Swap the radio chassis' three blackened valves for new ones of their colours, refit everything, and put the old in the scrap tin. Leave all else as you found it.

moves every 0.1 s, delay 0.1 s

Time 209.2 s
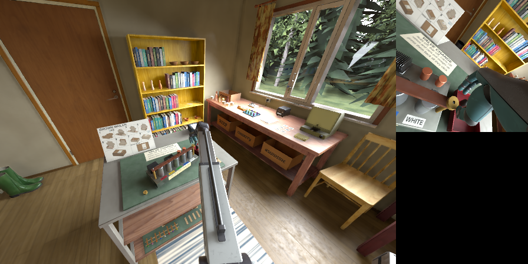C531 R488657469500600500446500584036t507523621i523574623m506574622r491531578l482532570e508612423

R481502497500488500500t509497501
R482503504499487500500t509503500
R486503510499487500500t506508500
R492503514500488501500t502510499
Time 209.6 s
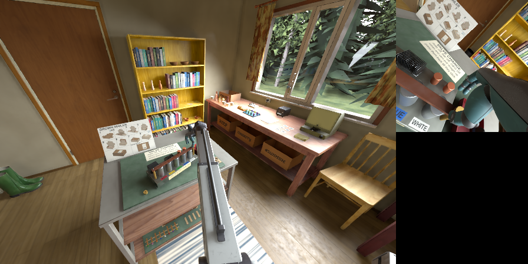C531 R481657468501600500431501573047t518512623i523574623m506574622r491531578l482532570e505612426

R500503514500488501500t498510499
R507503512500488500500t495508499
R512503506499487500500t493504499
R514503500499487500500t493500500
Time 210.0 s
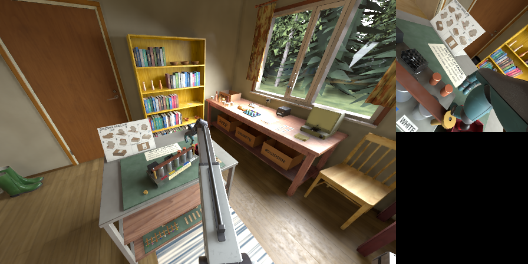C531 R482657473500600500419500559032t520527621i523574623m506574622r491531578l482532570e507612434

R513503493500488500500t494496501
R510503487500488500500t496493501
R509502484500487500500t498491502
R509502484499487500500t502489502
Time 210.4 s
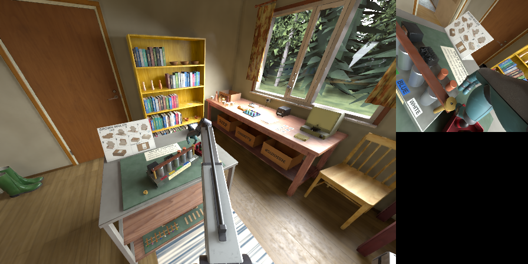C531 R486657470500600501410500543029t510530620i523574623m506574622r491531578l482532570e513612436

R508502487499491500500t505488503
R504501494499496500500t505495501
Rt503505500i500498500m500498500
Rt502508499i500497500m500496500
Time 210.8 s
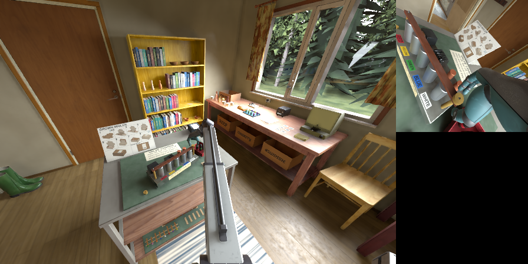C531 R489657466500600500405500532040t514519623i523574623m506574622r491531578l482532570e517612435

R500502500500501500500i500497500
Rt500505500i500497501m500496501
Rt500503500i500497500m500496500
Rt500503500i500496500m500496500
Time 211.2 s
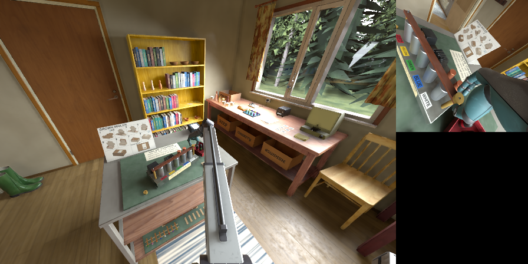C531 R489657465500600500406500533028t515527622i523570623m506569623r491531578l482532570e517612435

Rt500504500i500493499m500495500
Rm500496500
Rt500499500i500495500m500496500
Ri500501500m500495500
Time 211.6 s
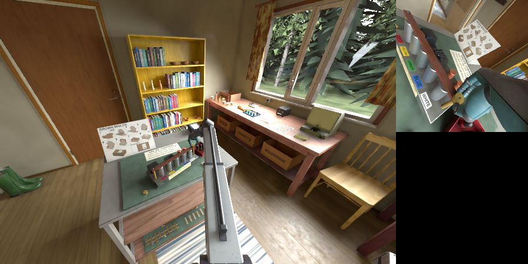C531 R489657465500600500406500533021t515529622i524565623m506564623r491531578l482532570e517612435

Rt500505499i500499500m500498500
Rt501515496i499494499m500495498r500499497l501500498
Rt501519494i499491498m500492496r500499496l502499496
R500501500500512500500t501512496i499494498m500494497r500499496
R499501500500534500500t501513496i499493498m500493497r500499496l502500496
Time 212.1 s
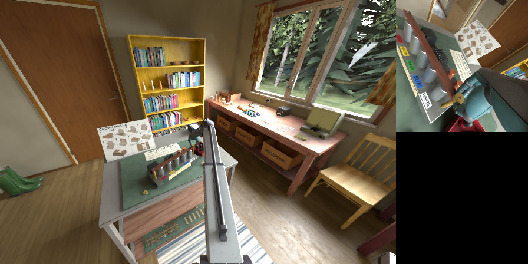C531 R489657466500600500406500535018t515531622i524565623m506562623r491531576l483531567e517612435

R499501500500549500500t502516494i499492498m499492496r500499496l501500496
R499501500500554500500t503518494i499492498m499491496r500499496l501499496
R499500500501542500500t505520493i499491498m499490496r500499496l501499496
R499500501502521500500t507522491i498490497m500488495r500499496l501500496
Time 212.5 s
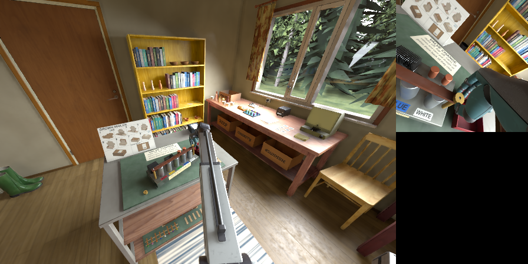C531 R489658465500600499451501587017t511531622i524563623m506563623r492530572l483531562e509612421

Rt509523490m500487494r500499496
Rr500499496l500500498
R499500501500500499500t510523491r500500496l500500498
hold
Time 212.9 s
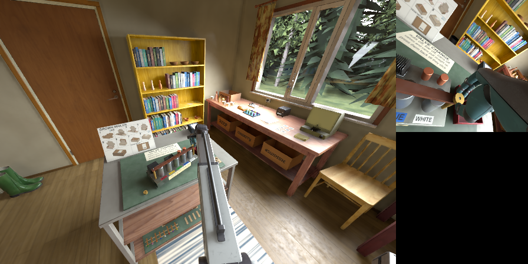C531 R489658465500600500460500592017t511531621i524563622m507563623r492528568l484531558e506613417

Rt510524491r500500496
R499500500500507500500
R499500500500519500500t511524490r500500497
R499500501500520500500
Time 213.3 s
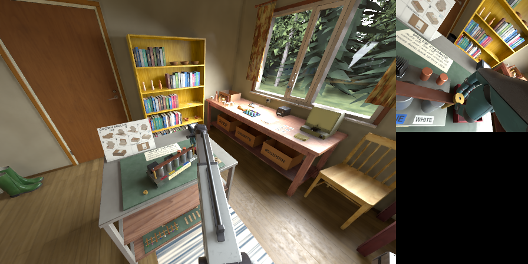C531 R489658465500600500467500594017t512531622i524563622m507563623r492528565l483531556e505612416

R499500501500511500500
hold
Rt513524490
hold
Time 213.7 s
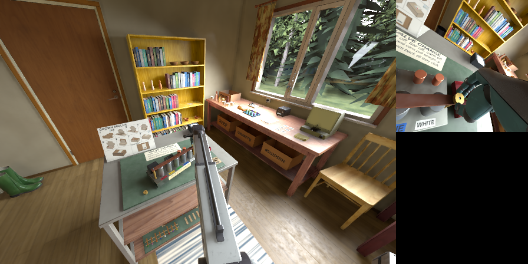C531 R489658465500600499481501598017t511531622i524563622m507563623r492528565l483531556e501612415

R499500500500511500500
R498500500500530500500
R498500501501532500500t514524489
R498500501501518500500
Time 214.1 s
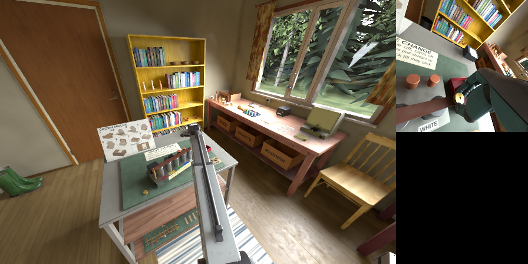C531 R489658465500600499507501600017t510531621i524562622m507564623r492528565l483531556e496612413

Rt517525489m498485494
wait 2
Rt509513496i499496499m499492497r500500499
R499500501500500500500t500500499i501500500m501500500r500500501l500500501
Rt500499500i500501500m501501500r499500500l500500499
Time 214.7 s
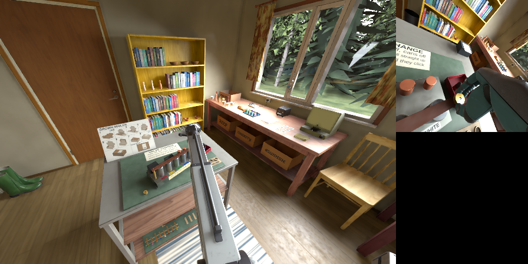C531 R489658465500600500515500599018t509530621i524562622m507564623r492528565l483531556e493613413

Rr500500499l501500500
Rt502500500i499502500m500501499r500500499l501500500
Rt502500500i500502500m500501499l500500501
Rt503496500i500505501m500505500r500500501
Rt505491500i500510501m499507500r500501506l499500502
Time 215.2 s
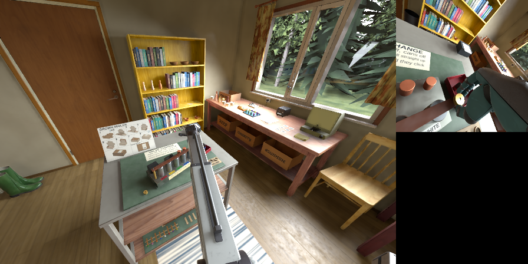C531 R489657466500600500515500599023t508528621i524565622m508566623r492528565l483531556e493612413

R500502500t506492500l500500507
R500501500t504496500m499504500r499502509l500500507
R500495500t502500500i500501500r499502507l500501507
R499489499r499502506l499501507
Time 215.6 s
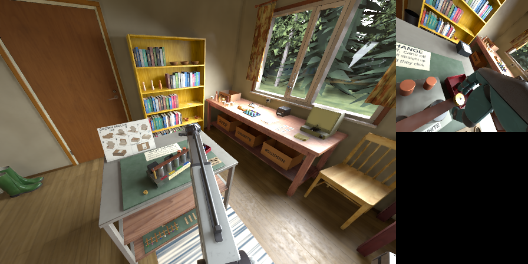C531 R489657465500600500515500599038t514520621i524574623m507573623r492530573l483531563e493612413

R493486494l499502507
R486487486500499500500
R477491476499496500500
R470494468500493500500
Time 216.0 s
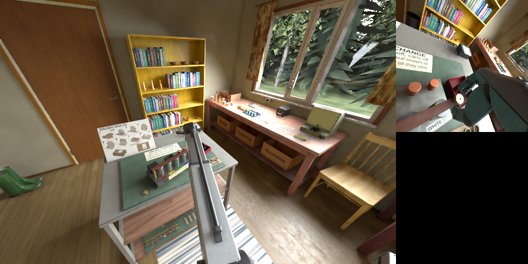C531 R484651461500600500514500599037t515521621i524573623m507574623r491531578l482532569e490607410

R465495463500490500500
R464496462499487500500
R463496462499485500500
R463496461500483500500
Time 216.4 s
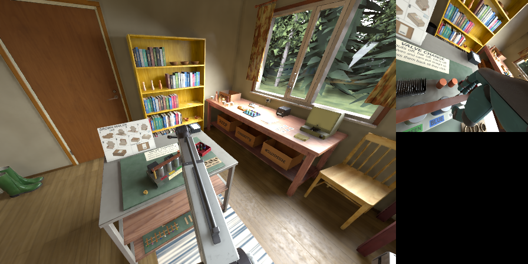C531 R469648445500600500498500600037t515521621i524573623m507574623r491532578l482532570e482605396

R463496461500482500500
R464497462499482500500
R464498463499482501500
R465499464499483501500
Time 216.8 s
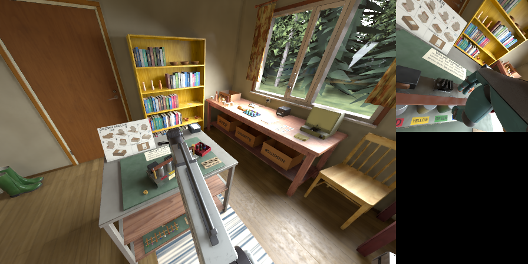C531 R453646428501600500472500596037t515521621i524573623m507574623r491532578l482532570e475603381

R468501466499484500500
R469503468499485500500
R471505471499486501500
R474507473499487501500
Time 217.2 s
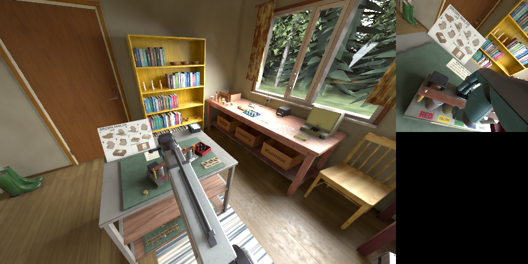C531 R439646413501600500450500587037t515521621i524573623m507574623r491532578l482532570e468603370

R475509474499488501500
R475511474500488501500
R477513477500488500500
R479514479499489500500
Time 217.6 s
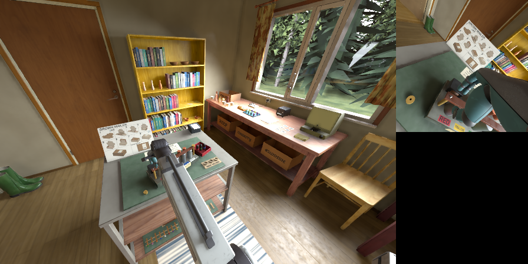C531 R428650401500600501435500576037t515521621i524573623m507574623r491532578l482532570e463606362

R480516480499489500500
R482518481500489501500
R485520484500490501500
R487522487499492500500
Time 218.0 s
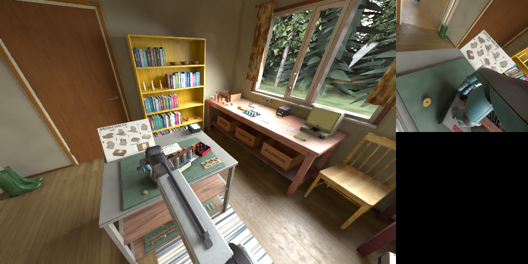C531 R420656392500600501423500564037t515521621i524573623m507574623r491532578l482532570e458611357

R488523489499493500500
R490525489500493500500
R492528491500494500500
R493530493500496501500
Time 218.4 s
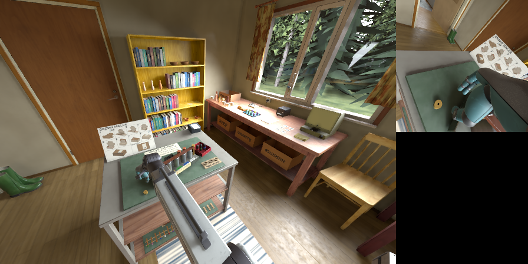C531 R415667387501600500417500555037t515521621i524573623m507574623r491532578l482532570e455619355

R495530496499497501500
R497529497499497500500
R499524499
R500518500
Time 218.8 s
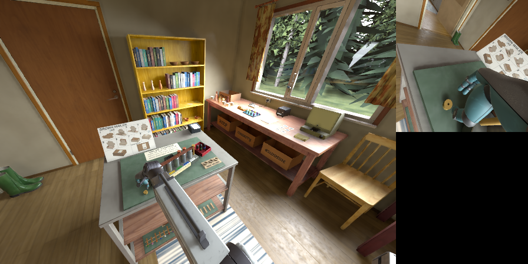C531 R413679385500600500414500551037t515521621i524573623m507574623r491532578l482532570e454629354

R500511501
hold
hold
hold
R501506500
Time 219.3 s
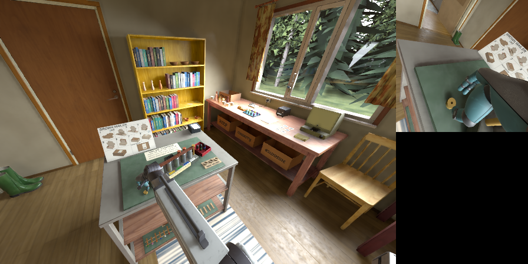C531 R412682385500600500414500551037t515521621i524573623m507574623r491532578l482532570e454633354

R501511499
R501516499
R502520500
R502517500
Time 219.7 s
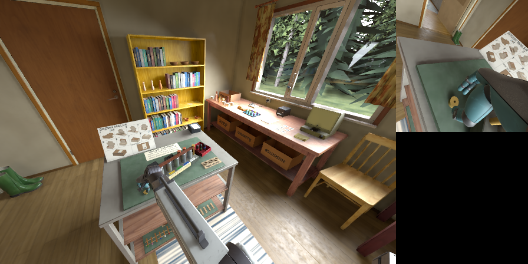C531 R413686384500600500414500551037t515521621i524573623m507574623r491532578l482532570e454636354

R501512500t500501501i500497500m500498500
R500507501t500504501i500493500m500495500
R500504501
Rt500505500i500493500m500495500
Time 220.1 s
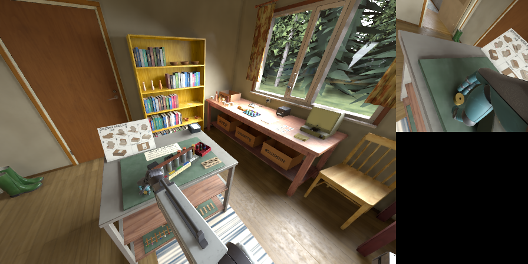C531 R413691384500600500414500551034t515522622i524571623m506572623r491532578l482532570e454640354

Rt500506499i500493499m500495500
Rt500505500i500493499m500495500
Rt500505500m500495500
Rt500499500i500501500m500495500
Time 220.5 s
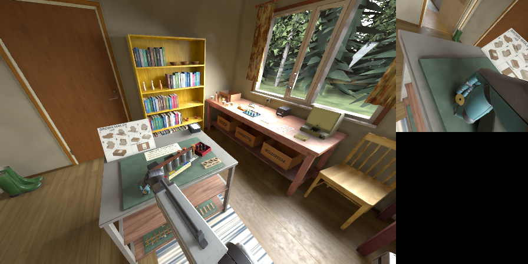C531 R413691384500600500414500551021t515528622i524562623m506565623r491532578l482532570e454640354

Rt501505498i499500500m500498499
Rt501512496i499497499m499495498r500499496l501499498
Rt501515495i499495499m499495497l502499496
Rt501511497i499496499m500495498r500499496
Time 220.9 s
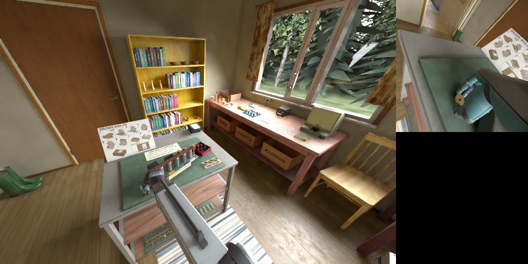C531 R413691384500600500414500551019t515529622i523562623m506564623r491531578l482532569e454640354

Rt501511497i499495499m500494497r500499496l502500496
Rr500499496l501499496
Rr500499496l501499496
Rt500512496r500499496l501499496
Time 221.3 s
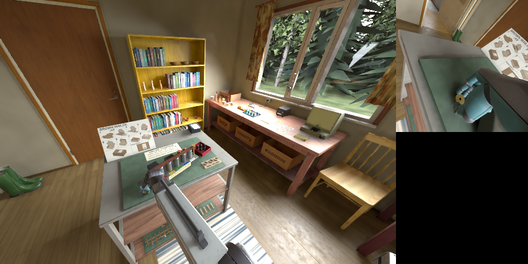C531 R413691384500600500414500551018t515530622i523562623m506564623r491530573l483531564e454640354

Ri499494499m500493498r500499496l501500496
Rr500499496
Rt501513496r500499496
Rm500492497r500500496l500500498
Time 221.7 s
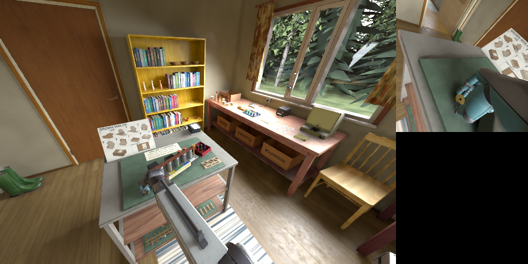C531 R413691384500600500414500551018t515530621i523561623m506564623r491529569l484530559e454640354

Rr500500496
R500498501
R500494501t501514495r500500497
R501488501t501515495
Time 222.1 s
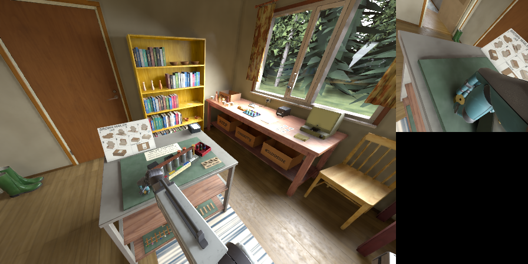C531 R413690384500600500414500551018t515530622i523561623m507564623r492528566l483530556e454640354

R501482502
R501474503t501516494i499493498m499491496
R502468504r500501498
R504467506
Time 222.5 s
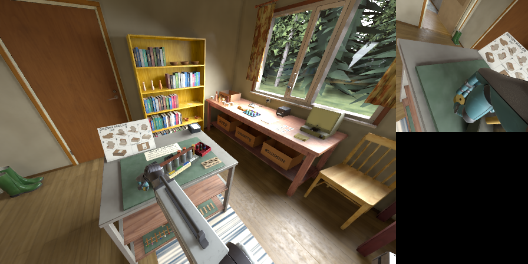C531 R413681384500600500414500551017t515530621i523561623m506564623r492528565l483530556e454633354

R505469508
R506471510
R507472512
R509473515
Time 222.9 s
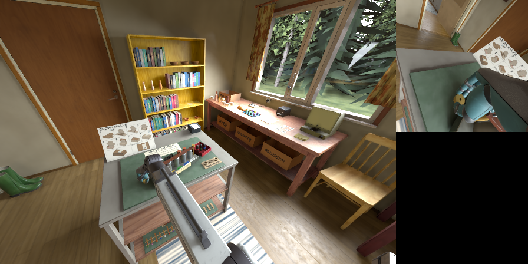C531 R416666388500600500414500551017t515531621i523561622m506564623r492529565l483531556e456621356

R511474517
R512477519
R513480519
R514483521
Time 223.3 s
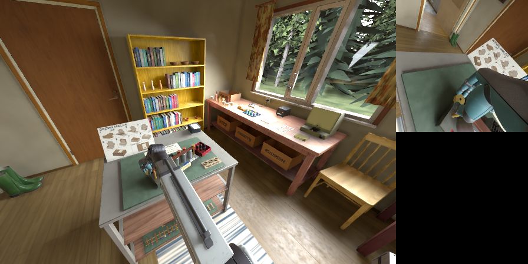C531 R420655395500600500414500551017t515531621i523561622m506564623r492529565l483531556e459612362

R513486521
R511489517
R508494511
R504498506
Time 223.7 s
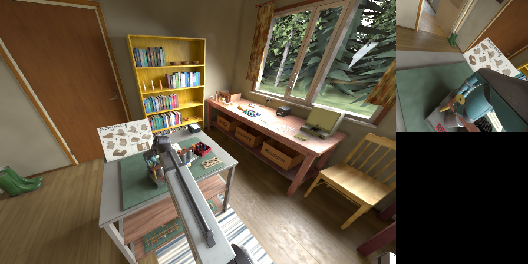C531 R425649402500600500414500551017t515531621i523561622m506564623r492529565l483531556e463606370

hold
hold
R500502501
hold
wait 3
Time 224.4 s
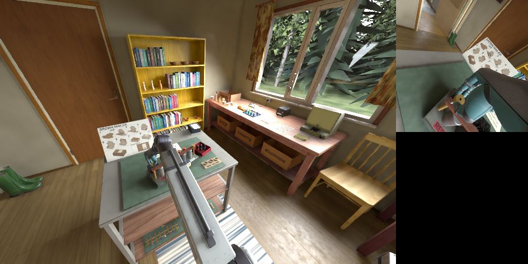C531 R426648403500600500414500551017t515531621i523561622m506564623r492529565l483531556e464605371

hold
R499508501
R498514501
R498515501
R499514501
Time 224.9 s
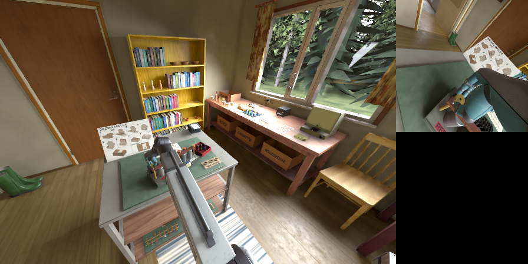C531 R425652403500600500414500551017t515531621i523561622m506564623r492529565l483531556e463608371

R500512501
R501509501
hold
R500502501
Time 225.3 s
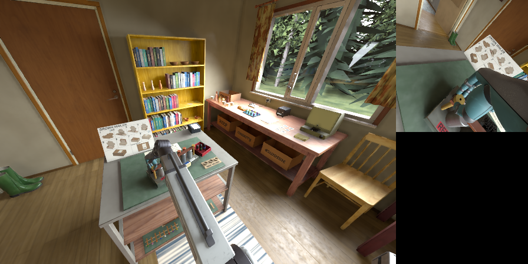C531 R425656403500600500414500551017t515531621i523561622m506564623r492529565l483531556e463611371

hold
hold
R500502501
R500504501500504500500
R500503500500523500500
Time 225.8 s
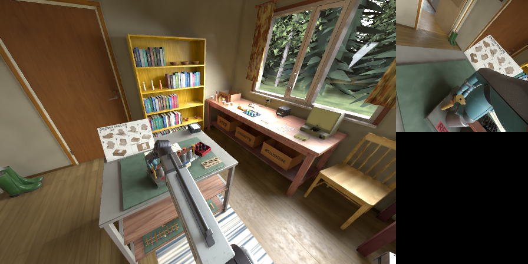C531 R425656403500600500414500552017t515530621i523561622m506564622r492529565l483531556e463612371

R500502500500543500500
R500502500501552500500
R499502500501554500500t502515495r500500498
R499502500500554500500
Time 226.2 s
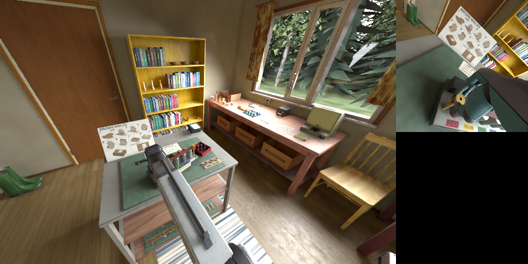C531 R425657403500600500461500592017t513531621i523561622m506565623r492529565l483531556e456612361

R500502500500555500500
R500502499500555499500t503513496i499492498m499488496
R499502499500552499500t502510497i499493498m500491497r500500499
R499502499500533499500t500503499i500497499m500497499
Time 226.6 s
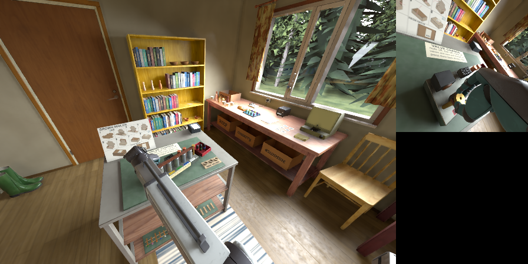C531 R425657403499600500540500592017t514533621i524563623m506566623r492529564l483530556e438612358

R500502499500513499500t499499500i500499500m500500499r499500500l500501500
Rt499499500i499500500r499500500l500501500
Rt499498500i499500500m500500499r500500499l500499500
Rr501500500l500499500
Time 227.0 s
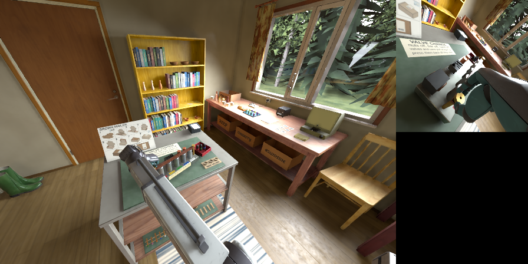C531 R425657403500600501558499581021t513531621i524565623m506569623r492529565l483531556e430612361

Rt500496500i500501499m500501500
R500502500499500500500t501493500i500507499m500505500r500500503l500500505
Rt501493501i500508499m500506500
R501502500t501494501i500508500r499501509l500501510
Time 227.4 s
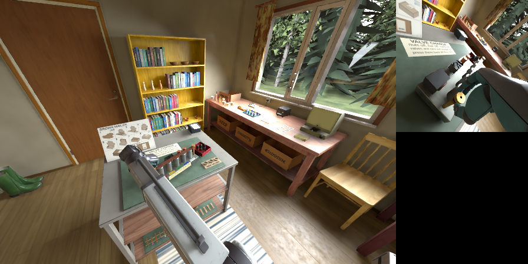C531 R425657403500600501558500581030t514526621i524569622m506572623r493529566l483530558e430612361

Rt501497501i500503501m500501500l500501506
Ri500500501m500498500r499501504
Rr500501503l500501502
R502502505500497500500r500501503l500501502
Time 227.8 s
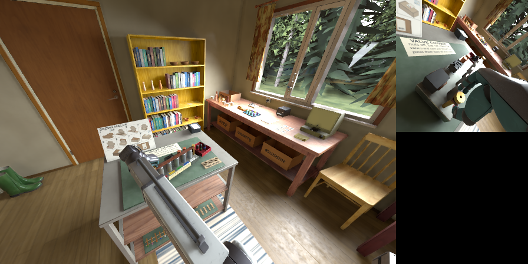C531 R425657403500600500558500581037t515522622i524574623m507574623r492530574l482531565e430612361

R504501511500491500500l500501502
R503501515500488500500r500501503l500501505
R498501516500487500500
R496502516500486500500
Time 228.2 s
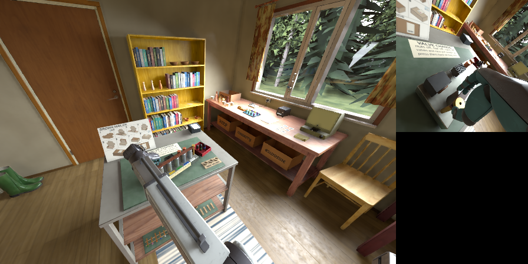C531 R426657407500600500547500588039t514519623i524573623m507573623r492531577l482532568e433612363

R498502517500486500500
R504502516500486500500t500506499
R509502512500486500500t499507499
R512502506501487500500t496507498
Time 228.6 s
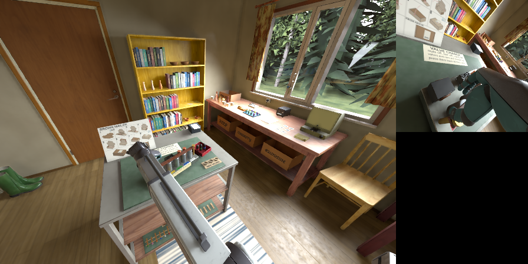C531 R425657414500600500527500596039t520519623i524573623m507573623r492531579l482532570e437612367

R513501499501487501500t493504499
R510501493500486501500
R507502489500486500500t494497501
R501502487500486500500t496494501
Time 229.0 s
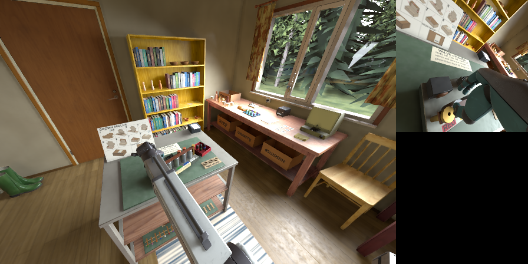C531 R429657412500600500507500600030t515529620i524573623m507573623r492531579l482532570e445612366

R494502486500486500500t498492501
R488502488500486500500t500492501
R484502493500486500500t503492502
R482502499500487500500t507495502
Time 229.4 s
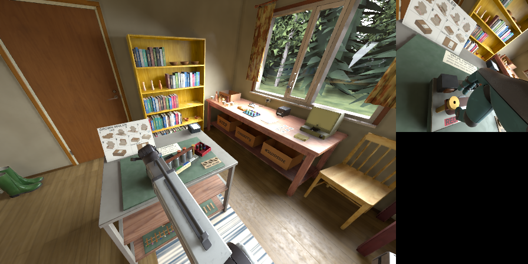C531 R426657407500600500486500599037t507521621i524573623m507573623r492531579l482532570e449612361

R482502505500487501500t509499501
R486503510499487501500t508503500
R491503515500487500500t506506500
R497502515500487500500t503509499
